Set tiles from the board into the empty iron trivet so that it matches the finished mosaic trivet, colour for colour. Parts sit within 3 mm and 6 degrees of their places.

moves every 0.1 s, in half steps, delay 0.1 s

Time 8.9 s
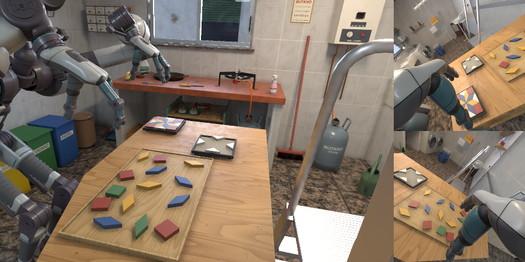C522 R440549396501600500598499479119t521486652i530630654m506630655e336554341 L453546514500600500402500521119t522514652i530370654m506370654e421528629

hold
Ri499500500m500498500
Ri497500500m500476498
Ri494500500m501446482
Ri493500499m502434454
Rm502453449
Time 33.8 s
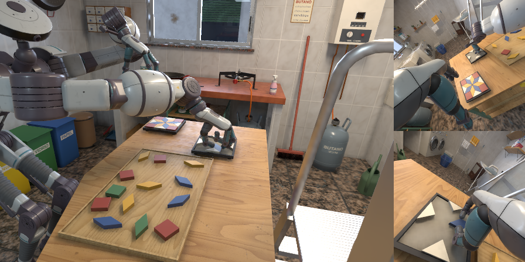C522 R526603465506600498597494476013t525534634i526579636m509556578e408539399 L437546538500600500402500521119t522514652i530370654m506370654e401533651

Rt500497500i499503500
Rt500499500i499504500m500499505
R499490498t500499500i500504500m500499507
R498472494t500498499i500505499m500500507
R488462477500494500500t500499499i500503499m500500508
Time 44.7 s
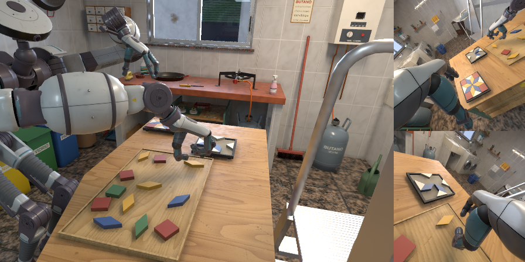C522 R503594425505600501597495525020t524530634i525586636m509554593e376538361 L437547538500600500402500521119t522514652i530370654m506370654e401532651

R488500445500536500500
R488500445498538501500e479490486
R488500445498536501500e482488489
R488500445498536501500e484492491
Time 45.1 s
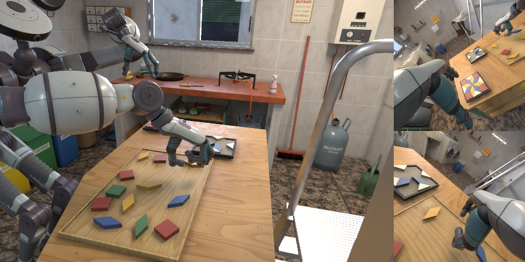C522 R501594415505600501600495501020t524530634i525586636m509554593e370536357 L437546538500600500402500521119t522514652i530370654m506370654e401533651

R489498442498536501500e487488494
R488504445498536501500
R489504447498536501500
R488512445498536501500
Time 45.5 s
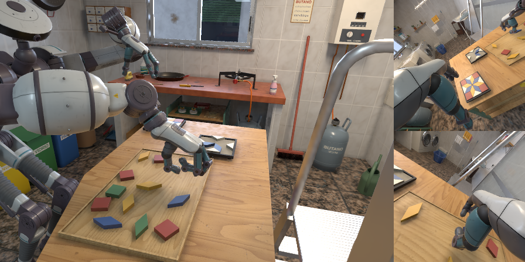C522 R498593401505600499596494471020t524530634i525586636m509554593e367534355 L437546538500600500402500521119t522514652i530370654m506370654e401532651

R491514446498530501500
R490520451498524501500
R493524466498516501500e497504497
R496524482498508501500
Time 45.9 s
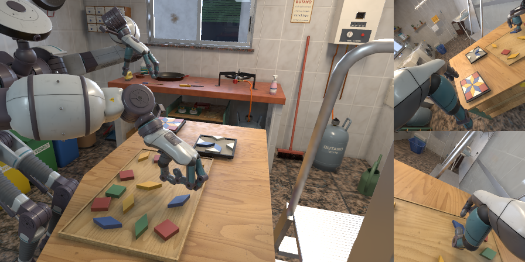C522 R496596390505600498587495451020t524530634i525586636m509554593e365536354 L437546538500600500402500521119t522514652i530370654m506370654e401532651

R498514494
hold
hold
hold
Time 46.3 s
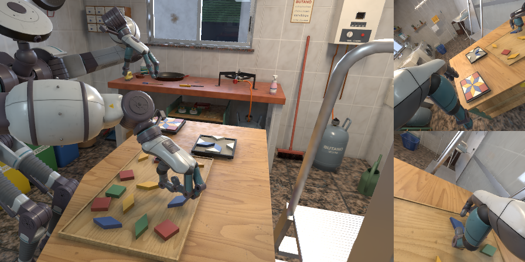C522 R495600387505600497585494448020t524530634i525586636m509554593e365537354 L437546538500600500402500521119t522514652i530370654m506370654e401533651

R502508499501500502500
R501516497503500501500
R501518497
R501516497t500502500i500498500
